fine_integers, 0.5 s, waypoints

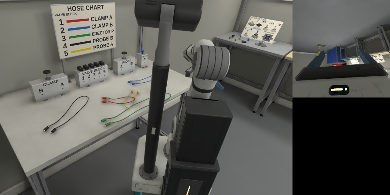R 298 -171 1060, 4 -75 -66, 100 5 0, 110. Base. Camera -629 168 1513, 84 3 -54, 8 -99 7
29821,-17135,105986,16656,17567,-7511,11000,0,0,0

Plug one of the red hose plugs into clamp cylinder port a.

31935,-13984,104238,16840,18648,-6520,6386,3,1,2
